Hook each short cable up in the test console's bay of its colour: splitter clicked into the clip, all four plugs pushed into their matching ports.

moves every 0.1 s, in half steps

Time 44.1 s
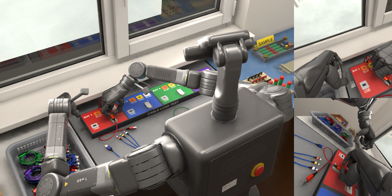C541 R463773537482598490416480450002t518534606i518557608m506544574r490541566l479539560e562725531 L429760531529590531550514415013t517473606i517433608m506457575r490460566l478461560e434736418

R504500498t500503500i501495500
R506506495t500503500i501495500
R506510495t500503500
R504510498t500503500i500498500
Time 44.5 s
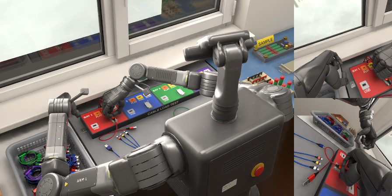C541 R463774537482598490416480450000t518537606i520552608m506544574r490541566l479539560e563726531 L429760531529590531550514415013t517473606i517433608m506457575r490460566l478461560e434736418

R504506500t500503500
R502504500t500504500
R504506500t500504500
R504510500t500502499i500497498
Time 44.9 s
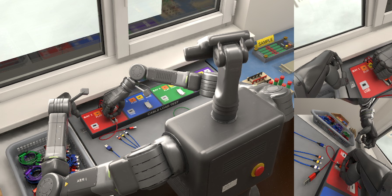C541 R464775537482598490416480450000t518541606i519552608m506544574r490541566l479539560e563726531 L429760531529590531550514415013t517473606i517433608m506457575r490460566l478461560e434736418

R504516498t501510494i502489493m500500498r500500498l500500498
R504522498t503519486i505480484m500500497r500500497l501500497
R506530499t505525480i507475478m500500497
R510540499m500500497r500500497l501501497
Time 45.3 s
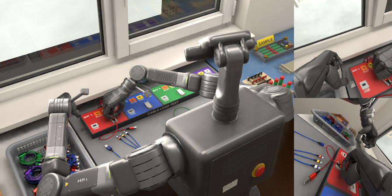C541 R464776537481598490416479450000t517542604i519551606m506544571r490540563l479539557e563727530 L429759531529590531550514415013t517473606i517433608m506457575r490460566l478461560e434736418

R510544499500500498500i506476479m500500497r500500497
R510544499m500500497l501501498
Rt505524482i506475480m500500497r500500497l500500498
Rm500500497l500500498
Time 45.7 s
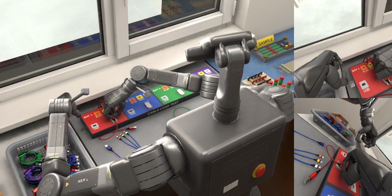C541 R464777537481598490416478450000t517543603i519553605m507544567r490540560l479540554e563727530 L429759531529590532550514415013t517473606i517433608m506457575r490460566l478461560e434736418

Rt505523483i506474481m500500497r500501497l500500498
R508540497r500500498 Lt500498500i500503500
R506518499t503517488i504480487m500500501r500501500l501500500 L500502504i500503499
R502494500t501503498i501494497m500501504r500500503l500500503 L505502506t501488495i502512494m500500498r500499498l501500498
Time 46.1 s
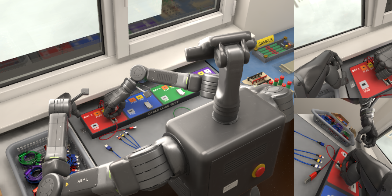C541 R464776537481598490416479450000t517543604i519552606m507544565r490541558l479540552e563727530 L429760531529590532551514415011t517471606i517435608m506457575r490460566l478461560e434736418

R502486500t500492502i499507501m500500504r500499504l499501505e503488508 L509504507t500497500i500503500m500500499r500500501l501500500
R502480498t500490503i498510502m500498505r500499503l500499506 L513502507t501492497i501508497m500500499r500500499l500500499
R507462491t500491503m500498505r500500502 L517502506t500505503i499497503m500500501r500500501l500500501
R513442489500502500500r500500502 L519504508t500499500i500503499
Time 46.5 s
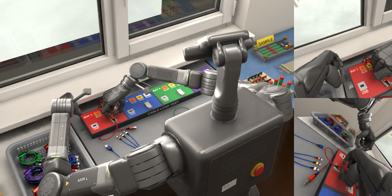C541 R464771536482598490416480450004t517533606i518561608m507542572r490540562l478539559e564725532 L431761533529590531550514415002t518466605i518442606m506457574r490460565l479461559e435737420

R520426498496512500500i500501500r500500502 L519506510t499504502i499496502
R525418510490526501500m500501501r500500502 L519508512t500501501
R526442524486544501500r500500502e561484528 L519510510500498502500
R521476532482558502500m500501501r500500502e562494522 L521510510
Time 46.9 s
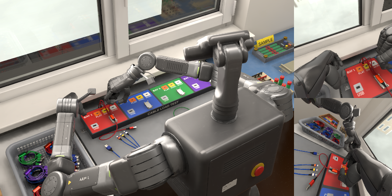C541 R468758539479597488407477472005t517532607i518562608m507543573r490540565l479539559e574721538 L435763535528591532551514415005t518467606i518439607m506457574r490460566l479461560e436739422

R517502537478566504500e556504515 L519508510
R513510537478566504500 L515508511
R513514535478566502500 L513506509502500500500
R513514533478566502500 L513504505
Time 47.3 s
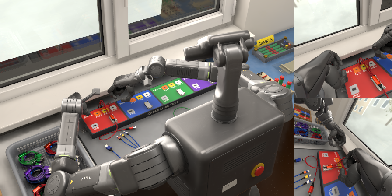C541 R471760547471595485406474521005t517532607i518562608m507543574r490540566l479539559e584722540 L438765538528590532551514415005t518467606i518439608m506457574r490460566l479461560e438740423

R513514535478568502500 L508504503
R513514537478570502500 L508502503
R511516535480568502500
R511516535480566502500
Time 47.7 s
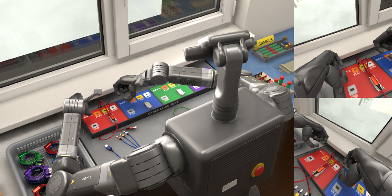C541 R473764555463592487428480566005t517532607i518562608m507543574r490540566l479539559e588728537 L439766538528590532551515415005t518467606i518439608m506457574r490460566l479461560e439741424

R509512531482558502500
R508508523486548501500
R505504512492528501500 L502498500
hold
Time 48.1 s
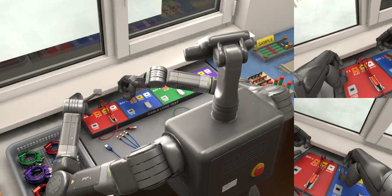C541 R474765559458590490449486585005t517532607i518562608m507543574r490540566l479539559e585734534 L439766538528590532551515415005t518467607i518439608m506457574r490460566l479461560e439741424

R502500500500502500500
hold
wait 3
L504498498
hold
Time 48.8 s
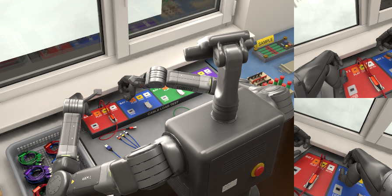C541 R474766559458590491450486585005t517532607i518562608m507543574r490540566l479539559e585734533 L439766538528590532551515415005t518467606i518439608m506457574r490460566l479461560e439741424

hold
hold
R521490512 L511492515510494503500t500502500i500498500
R542484524 L521490528519486506500
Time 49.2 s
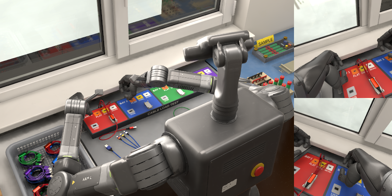C541 R476765561459591491450486585005t517532607i518562608m507543574r490540566l479539559e586734534 L440765540526589537553519418006t518468606i518438608m506457574r490460566l479461560e440742424

R553480531 L531504535521486506500
R549482526 L533526533515490507500
R532488515 L529540527508494503500
L526540520
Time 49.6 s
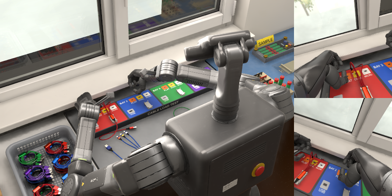C541 R485762565458590491450486585005t517532607i518562608m507543574r490540566l479539559e595732536 L446771547521586547558528423008t518469606i518437608m506457574r490460566l479461560e448749427

L524530516
L523518514
L523510514
L521508512
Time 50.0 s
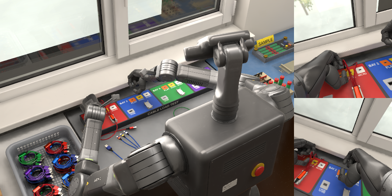C541 R484762565458590491450486585005t517532607i518562608m507543574r490540566l479539559e595732536 L450775550521586547558528423008t518469606i518437608m506457574r490460566l479461560e452752430

L518504502
L513500491
hold
hold
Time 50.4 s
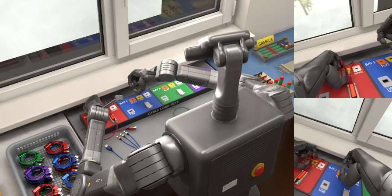C541 R484762565458590491450486585005t517532607i518562608m507543574r490540566l479539559e595732536 L453776550521586547558528423008t518469606i518437608m506457574r490460566l479461560e454753430

hold
hold
hold
Lt500495500i500504500
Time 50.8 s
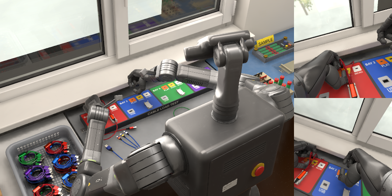C541 R484762565458590491450486585005t517532607i518562608m507543574r490540566l479539559e595732536 L453776550521586547558528423008t518469606i518437608m506457574r490460566l479461560e454753430

L502498498i500505500
hold
Li501505500
Lt500499500i501505500
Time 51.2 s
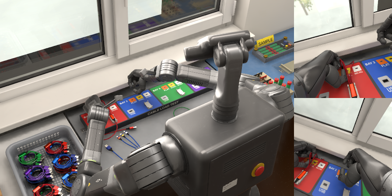C541 R484762565458590491450486585005t517532607i518562608m507543574r490540566l479539559e595732536 L453776550521586547558528423000t518465607i518442608m506457574r490460566l479461560e454753430

Lt500502499i500501499
Lt500498498i500504498m500500499r500500499l500500499
Lt501494497i501506497m500500497r500500497l501500497
Lt501492497i502507497
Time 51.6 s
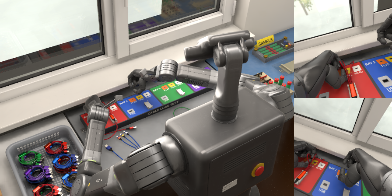C541 R484762565458590491450486585005t517532607i518562608m507543574r490540566l479539559e595732536 L453776550521586547558528423000t518463605i519446607m506457572r490460564l479461558e454753430

Li501506497m500500497r500500497
L500500498i501506497m500500497r500500497l501500497
Lt500494497m500500497
Lt501493497m500500497r500500497
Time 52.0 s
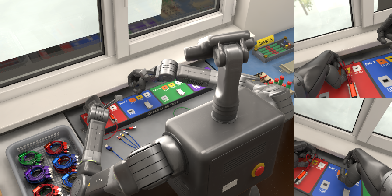C541 R484762565458590491450486585005t517532607i518562608m507543574r490540566l479539559e595732536 L453776550521586547558528423000t518463606i520446607m506457569r490460561l479461555e454753430

Li501507497m500500497r500500497l500500498
hold
Lm500500497r500499498l500499498
hold
Lt501492496m500500498
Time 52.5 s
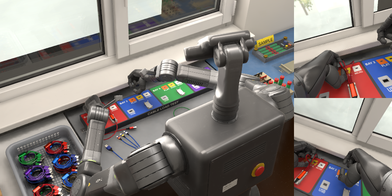C541 R484762565458590491450486585005t517532607i518562608m507543574r490540566l479539559e595732536 L453776550521586547558528423000t518463606i520446607m507457565r491459558l479460552e454753430

Lt500494497i500505497m500500501r500500501l500500501
Lt500499499i499499499m500500505r500500504l500500503
Lt500504500i499494500m500500509r500501504l500501507
Lt500505501i499493501r499500507
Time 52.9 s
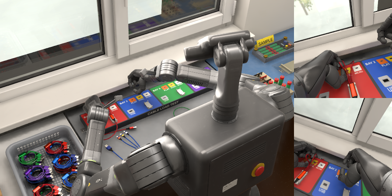C541 R484762565458590491450486585005t517532607i518562608m507543574r490540566l479539559e595732536 L452776550521586547558528423000t518464606i519443607m507457571r491460562l479461557e454753430

L502498500t500505501i499493501
Li500497500m500500502
Lt500501500r500500501
Li500501500
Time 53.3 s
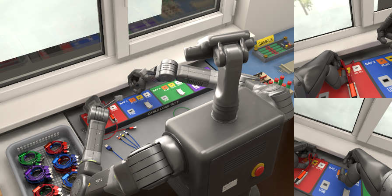C541 R484762565458590491450486585005t517532607i518562608m507543574r490540566l479539559e595732536 L453776550521586547558528423005t518468606i518438608m507457574r490460566l479461559e454754430

hold
hold
L502498500t500496500i500504500
L502498502t500495500i501505500
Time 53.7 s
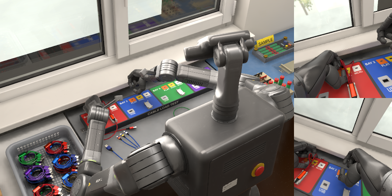C541 R484762565458590491450486585005t517532607i518562608m507543574r490540566l479539559e595732536 L453776550521586547558528423003t518466606i518440608m507457574r490460566l479461559e454754430

Li501505500
L502498500i501505500
Li500505500
Lt500502499i500502499
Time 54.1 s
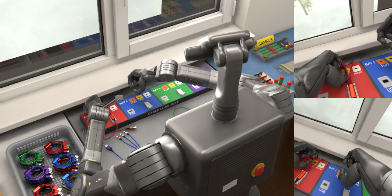C541 R484762565458590491450486585005t517532607i518562608m507543574r490540566l479539559e595732536 L453776550521586547558528423000t517464607i519446609m507457574r490460566l479461559e454754430

Lt501497497i501505497m500500499r500500499l500500499
Lt501493496i502507496m500500497r500500497l501500497
Lt501492496i501508496
Lm500500497r500500497
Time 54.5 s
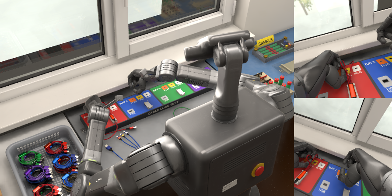C541 R484762565458590491450486585005t517532607i518562608m507543574r490540566l479539559e595732536 L453776550521586547558528423000t518464606i519447608m507457571r490460563l479461557e454754430

Lm500500497r500500497l501500497
Lt501492496m500500497
Lm500500497r500500497
Lm500500497r500499497l500500498
hold
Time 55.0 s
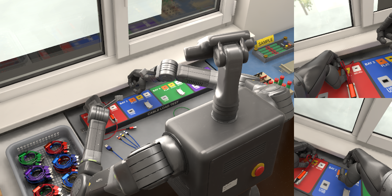C541 R484762565458590491450486585005t517532607i518562608m507543574r490540566l479539559e595732536 L453776550521586547558528423000t517464606i519447608m507457566r490459559l479461553e454754430

Lm500500497r500499498l500499498
hold
Lm500499498r500499498
hold
Lm500499499l500499499
Lm500499499r499499499
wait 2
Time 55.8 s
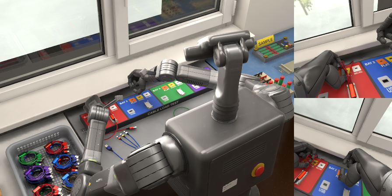C541 R484762565458590491450486585005t517532607i518562608m507543574r490540566l479539559e595732536 L453776550521586547558528423000t517464606i519447608m507455563r490458556l478459551e454754430

hold
hold
hold
hold
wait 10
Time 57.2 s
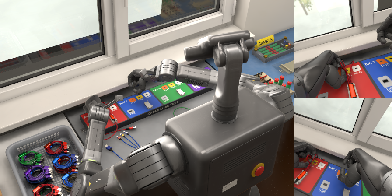C541 R484762565458590491450486585005t517532607i518562608m507543574r490540566l479539559e595732536 L453776550521586547558528423000t517464606i519447608m507455563r490458556l478459551e454754430

hold
hold
hold
hold
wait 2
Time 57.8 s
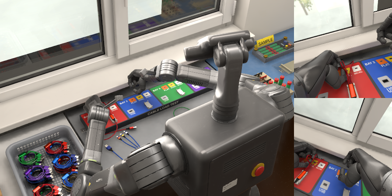C541 R484762565458590491450486585005t517532607i518562608m507543574r490540566l479539559e595732536 L453776550521586547558528423000t517464606i519447608m507455563r490458556l478459551e454754430

hold
hold
hold
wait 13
L491492493492500499500t501489495i502510494r500499500
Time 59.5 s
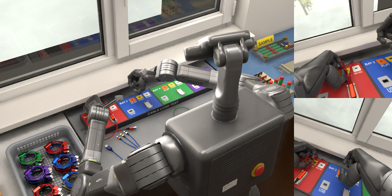C541 R484762565458590491450486585005t517532607i518562608m507543574r490540566l479539559e595732536 L453776550521586547558528423000t517464606i519447608m507455563r490458556l478459551e454754430

L481486488482498496500t503481488i504517487m500500502r500500501l500500501
L472488485475498492500t504472479i506524478m500500501
L472498483473498492500t505472479i506525478
L483504488482498496500t505472478i506525477m500500499r500499499l500499499
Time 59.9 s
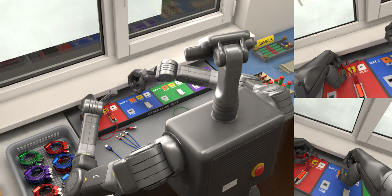C541 R484762565458590491450486585005t517532607i518562608m507543574r490540566l479539559e595732536 L448775547524591533560513421000t516462606i519447608m507455564r490458557l478459552e449749433

L493506495
L502504498498500500500i507526476
hold
R500498500
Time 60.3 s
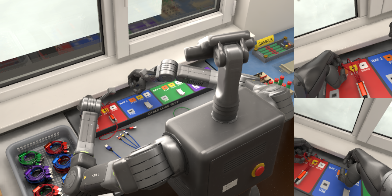C541 R484762565458590491450486585005t517532607i518562608m507543574r490540566l479539559e595732536 L447776546524592530560510421000t516462606i519446609m507455563r490457556l478458551e449748434

hold
L500500498
L500498498
L502494498
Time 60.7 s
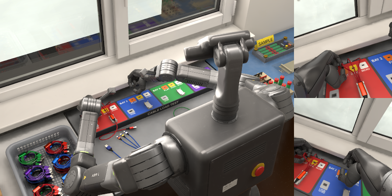C541 R484762565458590491450486585005t517532607i518562608m507543574r490540566l479539559e595732536 L447776546524592530560510421000t516462606i519446609m507455563r490457556l478458551e449748434

L502490498502500496500e494494499
L502490500507500489500e493496493
L502494500509500489500
hold
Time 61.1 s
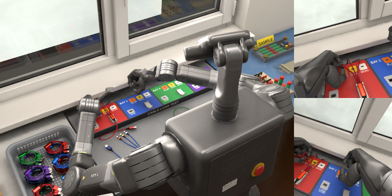C541 R484762565458590491450486585005t517532607i518562608m507543574r490540566l479539559e595732536 L448775547529590533561509421000t516462607i519446609m507455563r490457556l478458551e448748433

L500502498
L500506500
L502506498
hold
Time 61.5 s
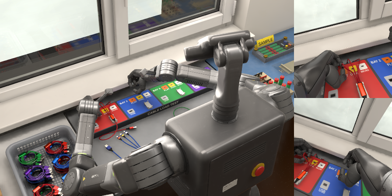C541 R484762565458590491450486585005t517532607i518562608m507543574r490540566l479539559e595732536 L448776546529589534561510421000t516462606i519446609m507455563r490457556l478458551e448748432

L502504500498500500500
hold
hold
L500504498
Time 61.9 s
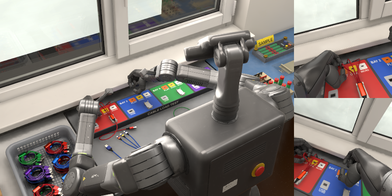C541 R484762565458590491450486585005t517532607i518562608m507543574r490540566l479539559e595732536 L448776547529590533561509421000t516462606i519446609m507455563r490457556l478458551e448748433

L500504496
L502506498498500502500
L504510498
L504512496498500502500
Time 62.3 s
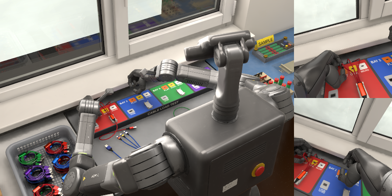C541 R484762565458590491450486585005t517532607i518562608m507543574r490540566l479539559e595732536 L448776546529590533561510421000t516462606i519446609m507455563r490457556l478458551e448748433

L502514496498500502500
L502518496
L504520496496500502500
L504516498t506474480i507528474
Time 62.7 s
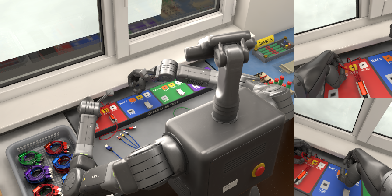C541 R484762565458590491450486585005t517532607i518562608m507543574r490540566l479539559e594732536 L447778546527590533561510421000t516460605i519445609m507455563r490457556l478458551e449748432

L504512498498500502500t506476482
hold
hold
hold
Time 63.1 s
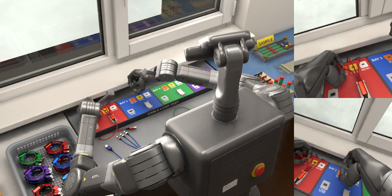C541 R484762565458590491450486585005t517532607i518562608m507543574r490540566l479539559e594732536 L447778546526591533561511421000t516460604i519445609m507455563r490457556l478458551e449748432

R493496509515494493500 L504506498t504481488i505523481
R484494518533488483500 L502502498t502493497i502509495
R472490525546484476500e459472512 Lt500501500i500499500
R471490529554482473500e453470510 L502500498t500501500
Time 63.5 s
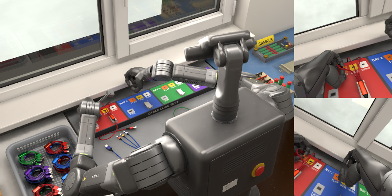C541 R481762569468595506442476578005t517532607i518562608m507543574r490540566l479539559e590729537 L447778546527591532561510421000t516461605i520445609m507455563r490457556l478458551e449748432

R469490529559480470500e452472506 Lt500502500i499497500
R469494529559480470500e452478502 L502498500t500503500i499497500
R469494529559480470500 L502494502502502502500t500507502i499493500m500500502r500501501l500501501
R471494529558480471500 L502490502506504501500t501506501i499495499m500501505r500500503l500500503
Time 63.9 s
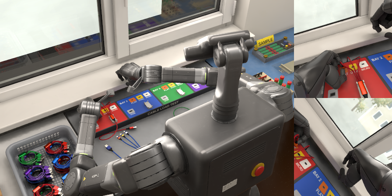C541 R475760577486590542425462554005t517532607i518562608m507543574r490540566l479539559e580724538 L447778546526591532560511421002t516464605i518441609m507455563r490457556l478458551e449748433

R474494525550482475500 L502488504508504501500t501503501m500500506r500501504l500501504
R482496520538486480500 L504490504508504501500i500500499m499500506r500503504l501502506
R491498511523492488500 L504490504508504501500m499500506r500502506l501501503
L504492502508504501500m500501505
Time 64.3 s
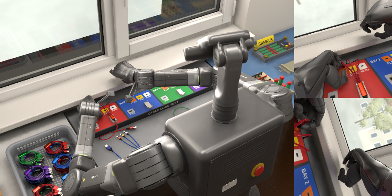C541 R471759582493576564414462535005t517532607i518562608m507543574r490540566l479539559e574722537 L448776547527589536558516420006t517467606i518438608m506456571r490460562l478460557e449749431

L502494502m500501503l500500502
L502496500502502502500r500500502
R502498500 Lt500500501r500500502
hold
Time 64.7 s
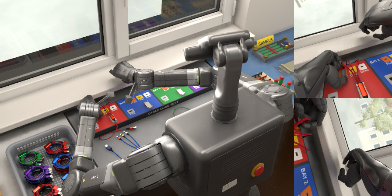C541 R471759583493576565414462535005t517532607i518562608m507543574r490540566l479539559e574722537 L448776548526589538556518419006t517468606i518438608m506457574r490460566l478460559e448749431

Ll501501501
L504498500500496496500t500496500i500505500
L504498500501488490500
L506498501503482486500t500496500i500505500
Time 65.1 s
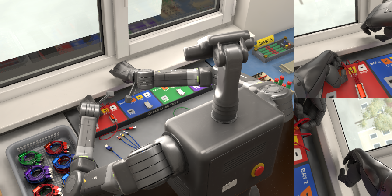C541 R471759583493576565414462535005t517532607i518562608m507543574r490540566l479539559e574722537 L448776548529587540561516423000t517464607i518442608m506457574r490460566l479461560e450750431

L506500501502478484500i501505500
L506500499500478484500i501505500
L506500499500478484500t500499500i500505500
L504498500501484488500t500502499i500501499
